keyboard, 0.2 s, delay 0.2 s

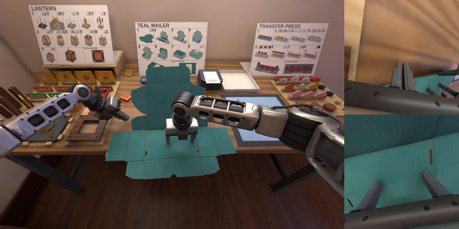R 34 502 308, 0 100 1, 100 0 8, 87. L -211 482 415, 52 83 19, 85 -53 3, 2. Base. Head 3 48. Camera 1337, 0 74 67, 100 0 0

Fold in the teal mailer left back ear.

L> x2
